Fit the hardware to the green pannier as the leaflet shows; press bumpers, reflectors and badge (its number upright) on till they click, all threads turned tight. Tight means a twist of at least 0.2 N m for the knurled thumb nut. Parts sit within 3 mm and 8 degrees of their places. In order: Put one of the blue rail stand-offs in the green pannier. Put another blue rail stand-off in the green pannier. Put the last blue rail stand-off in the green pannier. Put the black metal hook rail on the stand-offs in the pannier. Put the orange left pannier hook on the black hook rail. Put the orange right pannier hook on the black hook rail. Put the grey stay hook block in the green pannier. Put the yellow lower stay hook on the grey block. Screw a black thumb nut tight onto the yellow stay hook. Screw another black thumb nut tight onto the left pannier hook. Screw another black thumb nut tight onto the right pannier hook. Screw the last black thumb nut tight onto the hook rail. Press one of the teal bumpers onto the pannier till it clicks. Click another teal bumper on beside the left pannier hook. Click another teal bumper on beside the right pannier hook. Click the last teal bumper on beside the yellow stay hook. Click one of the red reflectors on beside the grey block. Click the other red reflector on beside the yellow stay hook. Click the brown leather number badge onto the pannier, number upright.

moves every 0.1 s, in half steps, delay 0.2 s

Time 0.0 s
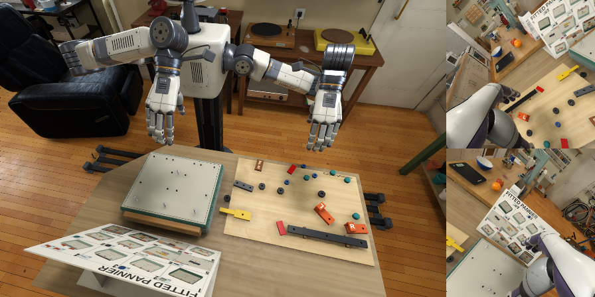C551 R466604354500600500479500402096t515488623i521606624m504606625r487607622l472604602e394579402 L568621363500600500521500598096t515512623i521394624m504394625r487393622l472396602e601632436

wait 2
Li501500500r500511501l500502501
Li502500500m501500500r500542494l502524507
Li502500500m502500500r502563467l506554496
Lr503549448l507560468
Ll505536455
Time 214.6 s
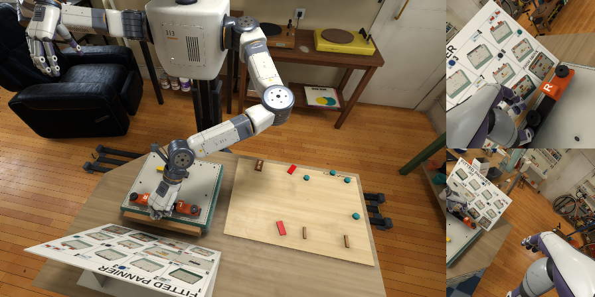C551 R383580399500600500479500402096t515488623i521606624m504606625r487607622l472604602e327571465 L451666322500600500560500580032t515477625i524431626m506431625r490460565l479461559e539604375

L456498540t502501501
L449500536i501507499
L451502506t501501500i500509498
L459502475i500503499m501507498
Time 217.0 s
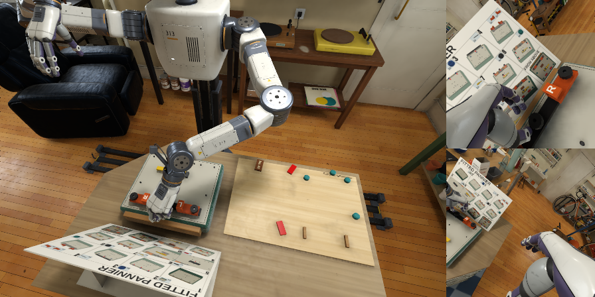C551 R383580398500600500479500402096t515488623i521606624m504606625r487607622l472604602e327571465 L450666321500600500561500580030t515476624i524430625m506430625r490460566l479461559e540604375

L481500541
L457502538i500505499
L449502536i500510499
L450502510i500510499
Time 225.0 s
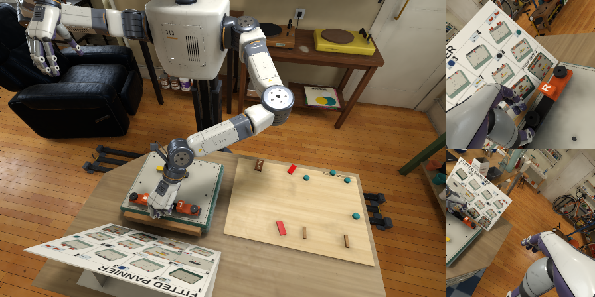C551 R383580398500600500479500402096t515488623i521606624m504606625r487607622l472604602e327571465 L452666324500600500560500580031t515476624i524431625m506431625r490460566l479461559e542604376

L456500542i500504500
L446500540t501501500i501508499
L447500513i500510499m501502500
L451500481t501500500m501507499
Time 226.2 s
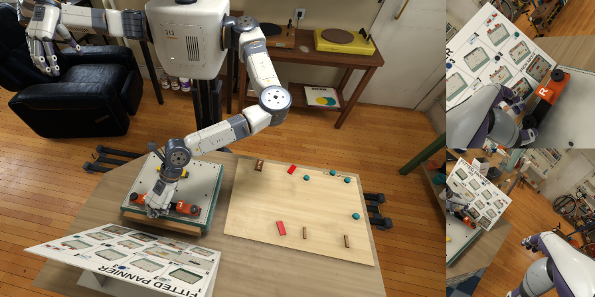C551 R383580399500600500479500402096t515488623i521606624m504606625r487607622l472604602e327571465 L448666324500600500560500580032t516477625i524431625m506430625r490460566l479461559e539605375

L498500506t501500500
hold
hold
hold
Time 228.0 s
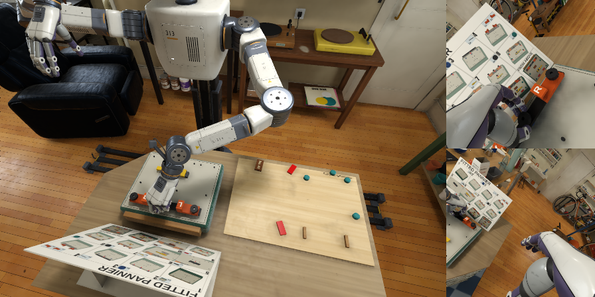C551 R383580398500600500479500402096t515488623i521606624m504606625r487607622l472604602e327571465 L448667326500600500561500579020t515471624i524435625m506436625r490460565l479461559e539605375

L500500500500534500500t504471488i498515495m499514494r500500497
L498500499500538500500t503473489r500500497l501500498
L498500499500538500500t501474490m500512495r500500497l500500498
L498498499500538500500t499475491i498513496m500510496r500500497l500500498
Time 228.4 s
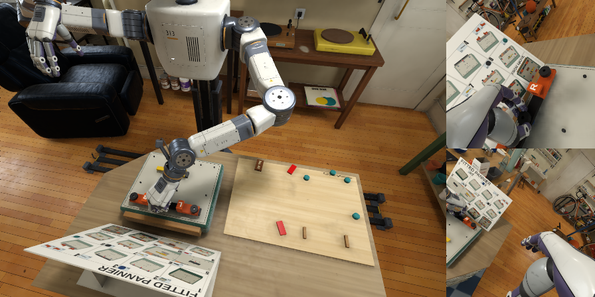C551 R383580399500600500479500402096t515488623i521606624m504606625r487607622l472604602e327571465 L448667326500600500576500565017t518469624i524436625m505438624r491460561l480461555e541604375

L498498501500540500500t497477492m501508497l500500498
L498498501500540500500t496479492i498512496m501507497r499499498l500499498
L498500501500540500500t495481493r499499498
L498500501499538502500t494482494i498511497m500506498l500499499
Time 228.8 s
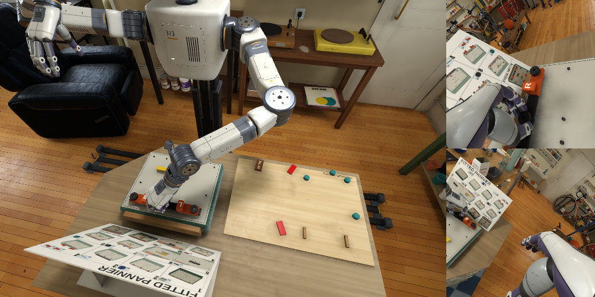C551 R383580398500600500479500402096t515488623i521606624m504606625r487607622l472604602e327571465 L448667325500600500590500543017t520469624i524435625m506438624r490460558l479460553e540605375

L497498503499526502500t493483494i498510497r500499499l500499499e492502498
Lt492482494m500505498
Lt492483494r500499499l500499499
hold
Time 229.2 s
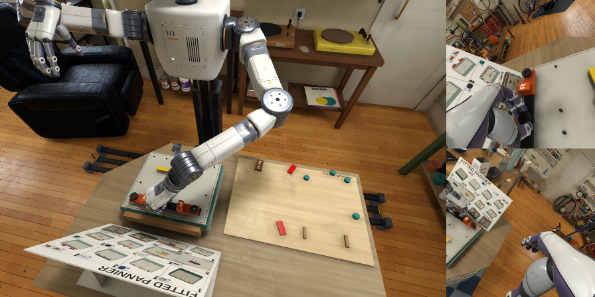C551 R383580398500600500479500402096t515488623i521606624m504606625r487607622l472604602e327571465 L448667325499600500596501527018t520470624i523435625m505438625r490459557l478459551e538606375

Lt491482494m501505498r500499499
Lt495491498i500505499m501502499
L498500501t501500500i500501500m500501500r500500501
Lt500502500i500498500m500498500r500501501
Lt500503500i500496500m500495500
L507488504501500498500t499500500i500499500m500498500
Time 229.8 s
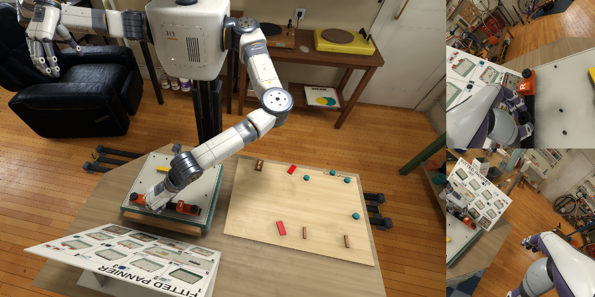C551 R383580398500600500479500402096t515488623i521606624m504606625r487607622l472604602e327571465 L448667325499600500596501526021t521472624i523434625m505438625r490458557l478458551e538606375

L520464503501496498500t499501500i500498500m500498500
L546448508500486500500t498505500i500497500m500494500r500500503l501502502
L578450518500472500500t497505500i500496500m501494500r500501504l501503503
L603466527500462500500t496504500l500501504
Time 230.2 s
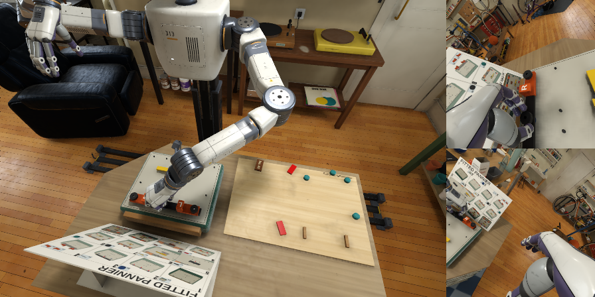C551 R382580398500600500479500402096t515488623i521606624m504606625r487607622l472604602e327571465 L451661326500600500595500530027t519474624i523431625m505433625r490459558l478459551e543603376

L614482530500458500500r500501505l500501503
L614494530502458501500e606478555
L614498530502460501500r500499503l500500502e596478558
L614500532502460499500r500500502l500500502
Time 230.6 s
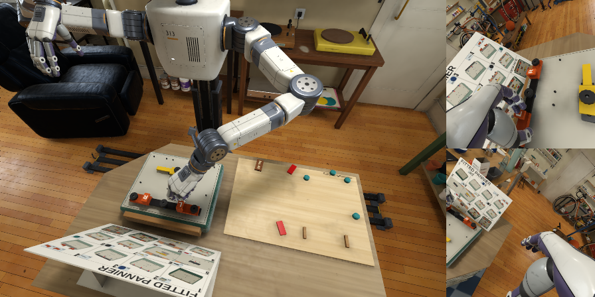C551 R383580399500600500479500402096t515488623i521606624m504606625r487607622l472604602e327571465 L472656332500600499584501554035t516478624i523428625m506428625r490460564l479461556e564598384

L614500532502460499500
L616500532501458498500r500500501l501500502
L618500531500458500500
L616500531500458500500l500500502
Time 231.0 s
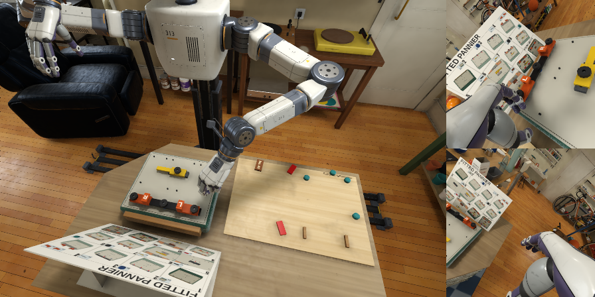C551 R383580399500600500479500402096t515488623i521606624m504606625r487607622l472604602e327571465 L495656338500600500566500575035t516478624i523428625m506428625r490460566l479461558e582595398

L616502531502458501500l500500501
L614502532502458499500
L616500532501458498500
L614500530501460498500
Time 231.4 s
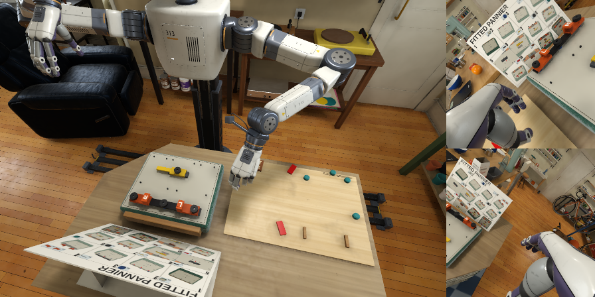C551 R383580399500600500479500402096t515488623i521606624m504606625r487607622l472604602e327571465 L518656344500600500541500591035t516478624i523428625m506428625r490460566l479461559e594593415

L616500531500460500500
L614500530500460500500
L616500532502458501500
L616502532502458499500
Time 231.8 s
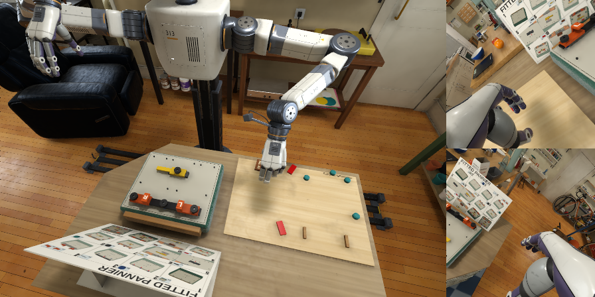C551 R383580399500600500479500402096t515488623i521606624m504606625r487607622l472604602e327571465 L541656350500600500514500599035t516478624i523428625m506428625r490460566l479461559e602588432

L616504532501458498500
L612514530501458498500e510484565
L610528529500458500500e507494553
L601546526500460500500e502496533
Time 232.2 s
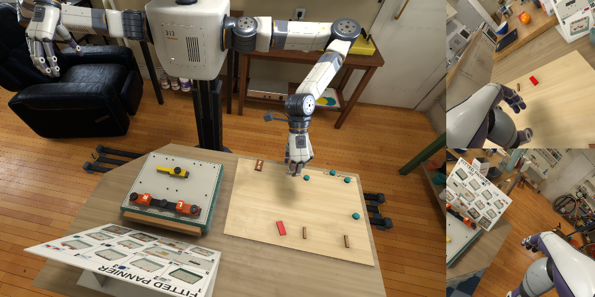C551 R383580399500600500479500402096t515488623i521606624m504606625r487607622l472604602e327571465 L564657357500600500485500599035t516478624i523428625m506428625r490460566l479461559e605583447

L593566524500460500500e499496510
L573576521501466498500e500502494
L552568514501474498500
L531548508501486498500
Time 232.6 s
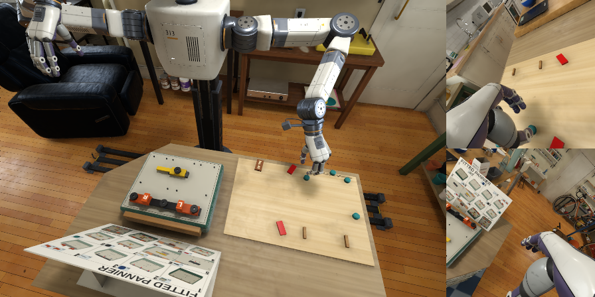C551 R383580399500600500479500402096t515488623i521606624m504606625r487607622l472604602e327571465 L580667361499600501462499593035t516478624i523428625m506428625r490460566l479461559e605582451

L514524504500494500500
hold
L500500500
hold
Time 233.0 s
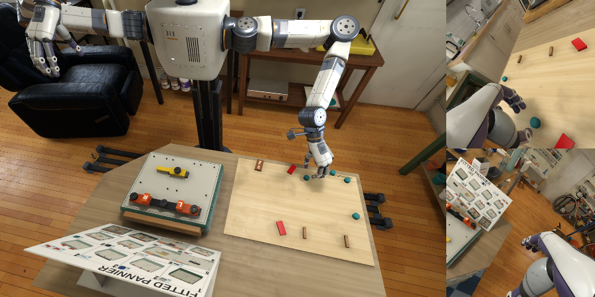C551 R383580398500600500479500402096t515488623i521606624m504606625r487607622l472604602e327571465 L586675362500600501454499589035t516478624i523428625m506428625r490460566l479461559e605583449

L500502500
L498518499
L498534501
L498548501499500498500
L499552502t500499500
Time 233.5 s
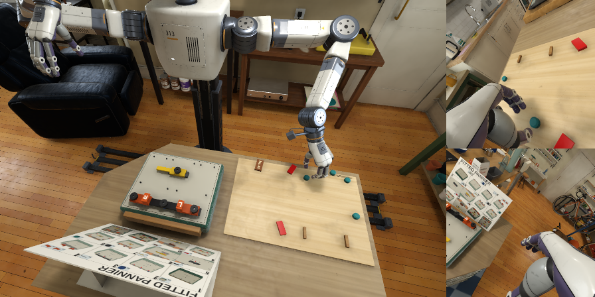C551 R383580399500600500479500402096t515488623i521606624m504606625r487607622l472604602e327571465 L586677362499600500454499589035t516478624i523428625m506428625r490460566l479461559e605584447

L498544499t500494499i500502499m500502499l500500499
L500530500t499495500i500504500m500504500l501500500
Lt499490500i500511500m500511500l500500501
L500504500t500495501i500507501m500507501l500500501
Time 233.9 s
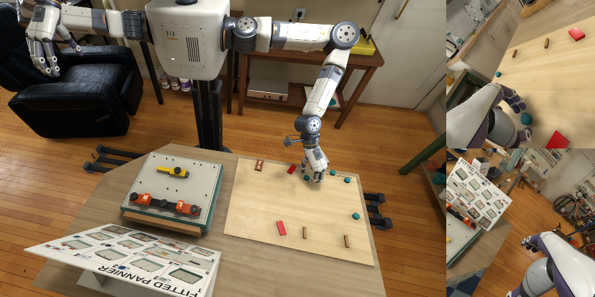C551 R383580399500600500479500402096t515488623i521606624m504606625r487607622l472604602e327571465 L585686363500600500454500589033t516476624i523429625m506428625r490460566l479461559e604586443

L502504501500498500500t501494499i500501500m500502500l500500499
L502506499t501487496i499503498m500504498r500500497l500500497
Lt502481494i499507497m500507497l501500497
L501500498500502500500t501484495r500500497l501499497
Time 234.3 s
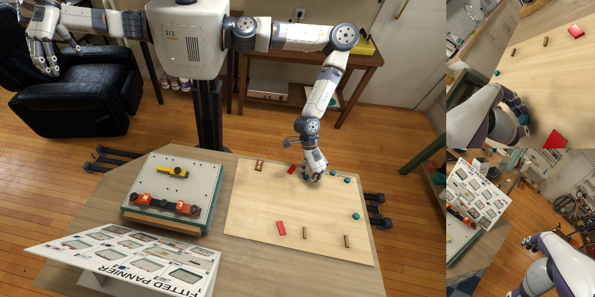C551 R382580399500600500479500402096t515488623i521606624m504606625r487607622l472604602e327571465 L585687363500600500453500588019t515470624i523436625m506436625r490460566l479461559e604586442

L501476498r500500497
L501448498l500500498
L500436500m499507497r500500497l500500498
L499444502l500500498
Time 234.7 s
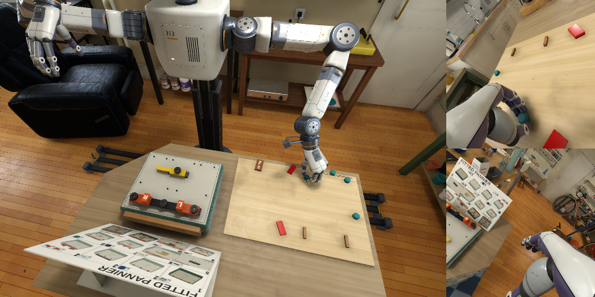C551 R383580398500600500479500402096t515488623i521606624m504606625r487607622l472604602e327571465 L585684362500600500454500589016t515467624i523437625m507437625r491460561l479460556e604585445

L499466502r500500497l500499498
L500486500
hold
L501500498r499499499l500499498
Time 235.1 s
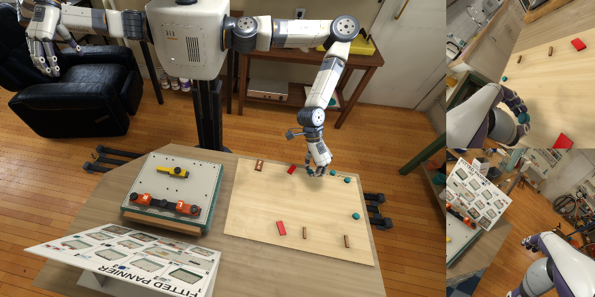C551 R383580399500600500479500402096t515488623i521606624m504606625r487607622l472604602e327571465 L585675363500600500454500589015t515467624i523437625m506437625r491460558l479460553e605583449

hold
hold
Lr500499499
L500498500
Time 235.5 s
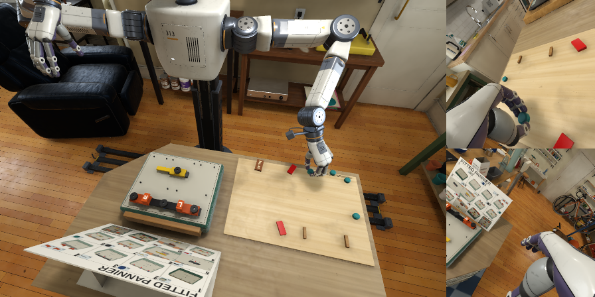C551 R383580399500600500479500402096t515488623i521606624m504606625r487607622l472604602e327571465 L586675363500600500454500589015t515467624i523437625m506437625r490459557l478459551e605583449

hold
Lt500486496r500498499
hold
hold
L479480501500502500500
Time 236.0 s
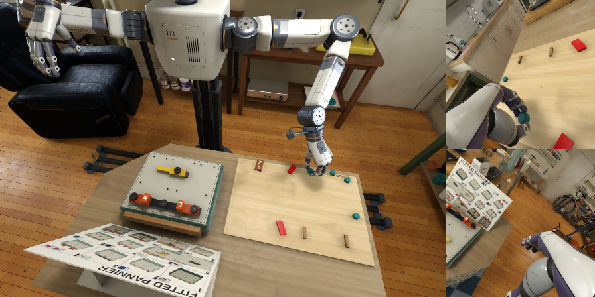C551 R383580399500600500479500402096t515488623i521606624m504606625r487607622l472604602e327571465 L585675363500600500454500589015t515467624i523437625m506437625r490457556l478459551e605583449

L458460501500504500500
L435440504500506500500
L420434506500508500500e501506504
L405436506501508498500
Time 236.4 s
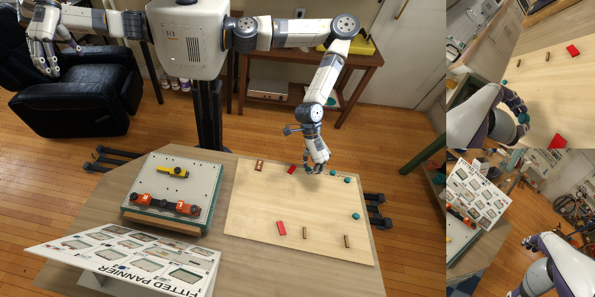C551 R383580399500600500479500402096t515488623i521606624m504606625r487607622l472604602e327571465 L578668363500600500456500590015t515467624i523437625m506437625r490457556l478459551e605582450

L398448504500508500500
L391464504502508501500
L387478505502510501500
L385490505500510500500
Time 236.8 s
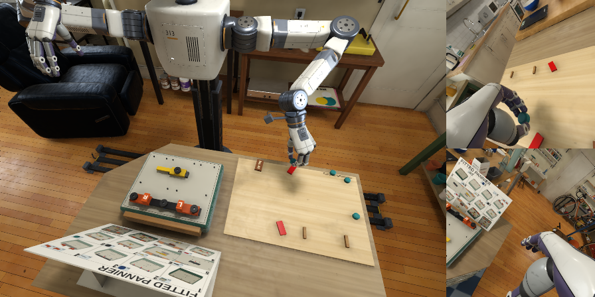C551 R383580399500600500479500402096t515488623i521606624m504606625r487607622l472604602e327571465 L559657364501600499461501592015t515467624i523437625m506437625r490457556l478459551e605584445

L383496504500508500500
L383500506500508500500
L383502506502508501500
L385502505502510501500e445528388
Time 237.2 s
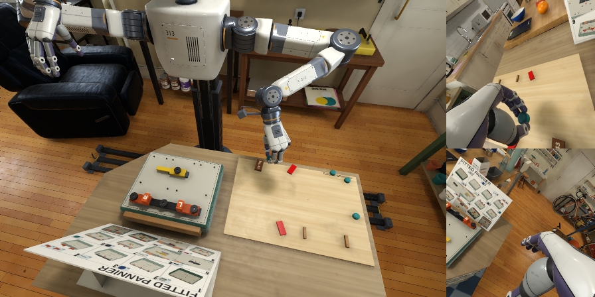C551 R383580399500600500479500402096t515488623i521606624m504606625r487607622l472604602e327571465 L536656365501600499467501594015t515467624i523437625m506437625r490457556l478459551e600590427

L383500504500510500500e431528385
L383500504500510500500e420528388
L384508507500508500500e410532394
L389522506500508500500e405538407
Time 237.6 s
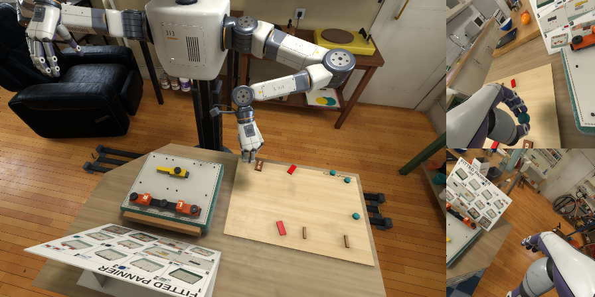C551 R383580399500600500479500402096t515488623i521606624m504606625r487607622l472604602e327571465 L513656367501600500473501596015t515467624i523437625m506437625r490457556l478459551e587596405

L397538506500508500500e405542421
L427550503500506500500e428538450
L458552503500504500500
L483536502
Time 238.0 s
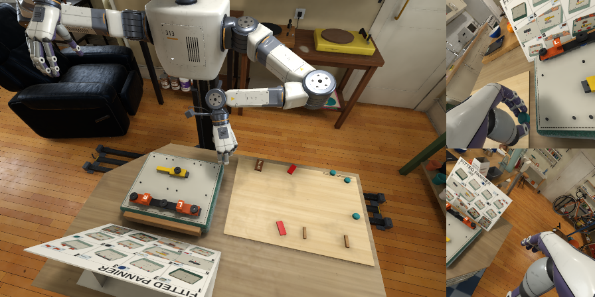C551 R382580398500600500479500402096t515488623i521606624m504606625r487607622l472604602e327571465 L493662367501600500477501597015t515467624i523437625m506437625r490457556l478459551e570603389

hold
hold
hold
hold
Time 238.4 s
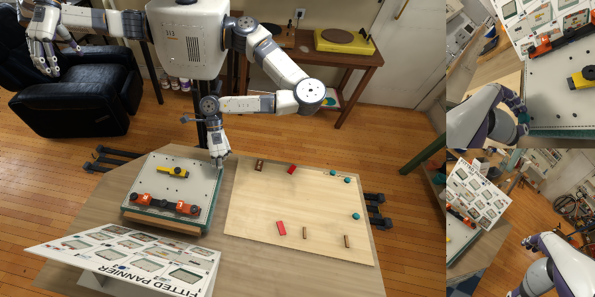C551 R383580399500600500479500402096t515488623i521606624m504606625r487607622l472604602e327571465 L491667368501600500478501598015t515467624i523437625m506437625r490457556l478459551e567606388

L498502499
L496506499
L494508498
L492510498502500501500
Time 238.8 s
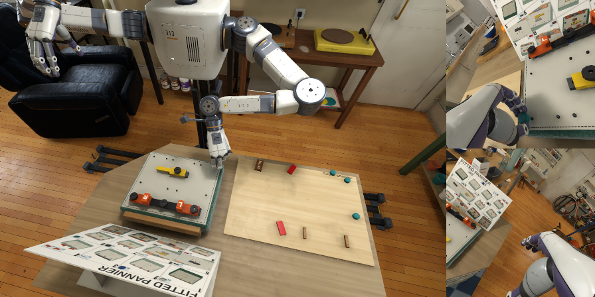C551 R383580399500600500479500402096t515488623i521606624m504606625r487607622l472604602e327571465 L491667368501600500478501598015t515467624i523437625m506437625r490457556l478459551e567606388

L493510496
L495510497
L496510499
L499510502
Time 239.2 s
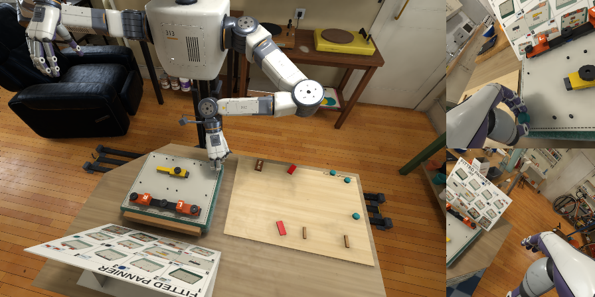C551 R383580399500600500479500402096t515488623i521606624m504606625r487607622l472604602e327571465 L490669367501600500478500598015t515467624i523437625m506437625r490457556l478459551e566607387

L500508500
L500508500
L500508500
L500508500
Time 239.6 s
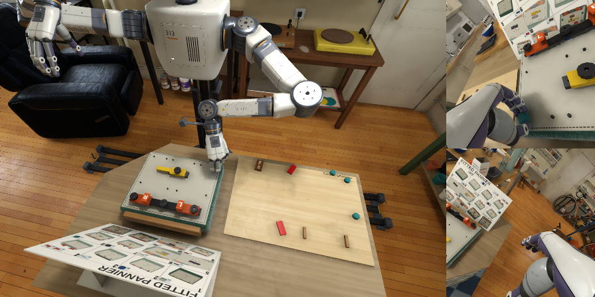C551 R383580399500600500479500402096t515488623i521606624m504606625r487607622l472604602e327571465 L489671367501600500478500598015t515467624i523437625m506437625r490457556l478459551e566608388

hold
L500502500
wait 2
Lt501493498i499504499m500504499
Lt501500500i500500501m500501500
Lt500502500i500498500m500498500
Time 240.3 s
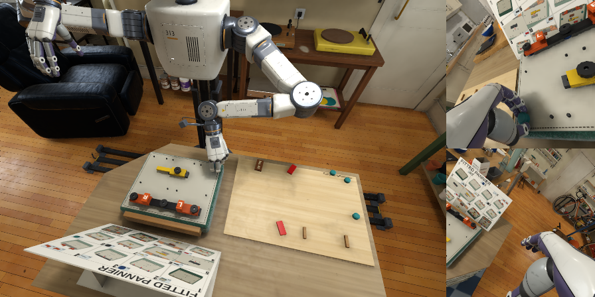C551 R383580399500600500479500402096t515488623i521606624m504606625r487607622l472604602e327571465 L489672367501600500478500598015t515467624i523437625m506437625r490457556l478459551e566609388

L500500500t500504500i500496500m500496500
L500494500i500496500m500496500
L500484500t500504500
L500476500t500503500i500499500r500501502l501502503
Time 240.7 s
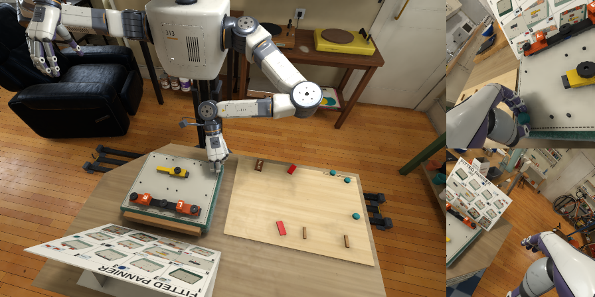C551 R383580399500600500479500402096t515488623i521606624m504606625r487607622l472604602e327571465 L489672367501600500478500598022t515471624i523434625m506434625r490457556l478459551e566608388

L501476496t500503500m500499500r500502506l500502505
L506484479i500499500r500502504l500501504
L510494461m501499500r500502506l500501505
L509500465r500501505
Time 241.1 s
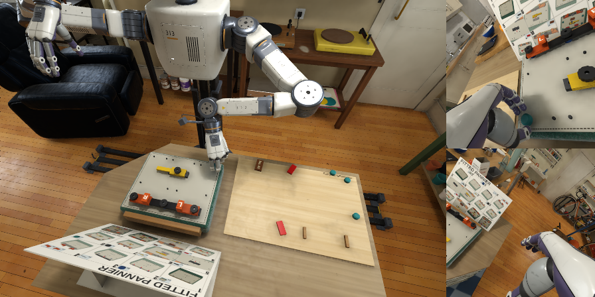C551 R383580399500600500479500402096t515488623i521606624m504606625r487607622l472604602e327571465 L489668367501600500478500598028t515475624i523432625m506432625r490458560l478461554e566607387

L505504483l501500503
L501508498r500500502e502496499
L499512502l500500501
L500512500
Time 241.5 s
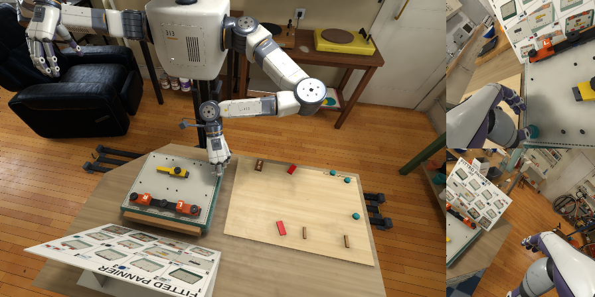C551 R383580398500600500479500402096t515488623i521606624m504606625r487607622l472604602e327571465 L491668361501600501478500598029t515475624i523431625m507431625r490460565l479461559e567606388

L500518500
L500520500t501501501
L502522501500500500500
Lt502501501
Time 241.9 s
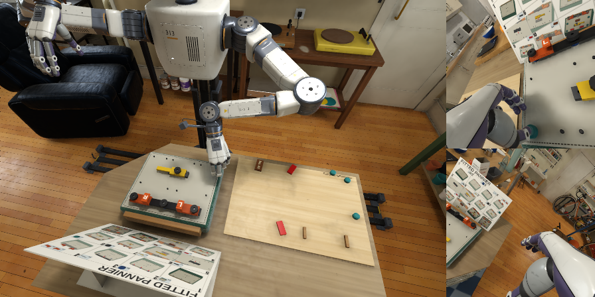C551 R383580399500600500479500402096t515488623i521606624m504606625r487607622l472604602e327571465 L491669361500600500478500598029t514475624i523431625m507431625r490460566l478461559e567606388

Lt503502501
hold
Lt504502501
hold
L508502500t504503502
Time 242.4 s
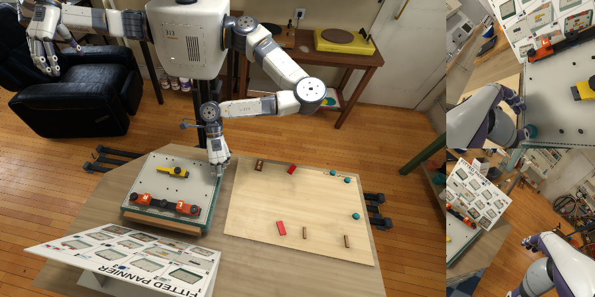C551 R383580399500600500479500402096t515488623i521606624m504606625r487607622l472604602e327571465 L490669362500600501478499598028t513474624i523431625m507431625r490460566l478461559e568606388

L516470500501498498500t504503502
L539442502498492499500t503507501i500497500m500497500
L567432503498484499500t499503499e555456533
L595450508498478499500t498501499e571460554
L608470508500476500500e575464567
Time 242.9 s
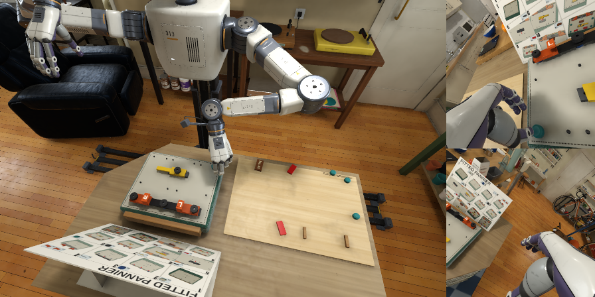C551 R383580398500600500479500402096t515488623i521606624m504606625r487607622l472604602e327571465 L496662362500600501475499597034t518479625i523430625m507429625r490460566l478461559e574601392

L614488507500474500500
L614496505500474500500t499499500
L614500505500476500500
L616500508501476498500
